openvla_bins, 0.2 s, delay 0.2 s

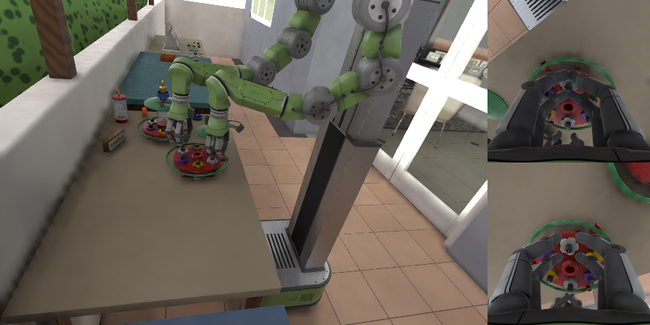R -246 -87 1014, -16 86 49, 33 -42 85, 20, tips 18 -18 146, 18 18 146, -18 18 146, -18 -18 146. L -98 -38 977, -11 80 60, -35 53 -77, 0, tips 18 6 146, 18 -7 146, -18 -6 146, -18 7 146. Base. Camera 611, 13 -83 -54

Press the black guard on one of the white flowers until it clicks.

127 132 130 128 128 128 18 128 130 128 128 127 128 128 127 128 128 129 128 128 134 132 128 128 128 0 128 128 128 128 128 128 128 128 128 128 128 128 128 128 128
